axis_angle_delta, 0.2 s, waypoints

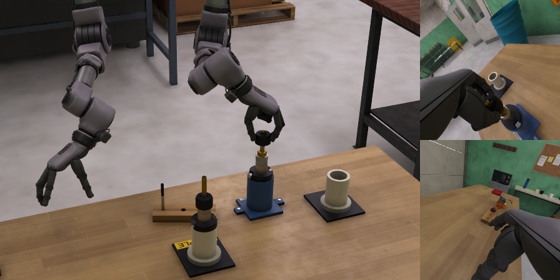R 562 -152 124, 36 9 -93, 49 -86 10, 96, tips 15 -12 123, 26 105 124, 5 106 125, -16 106 122, -40 102 103. L 397 335 229, 0 0 -100, 13 -99 0, 33, tips 16 -23 124, 23 -71 125, 5 -71 125, -12 -43 56, -28 -40 50. Camera 2002 294 1112, -87 -5 -49, -6 100 0

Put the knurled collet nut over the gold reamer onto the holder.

right position: 0.0 0.0 0.0
left position: 0.0 -0.1 -2.4; rotation: -0.49 -0.87 0.04 0.1; gripper: 1.8; thumb: 0.5 -4.1 -1.8; index: -0.2 2.2 -0.7; middle: 0.0 2.2 -0.9; ring: 0.0 0.0 0.0; little: 0.0 0.0 0.0
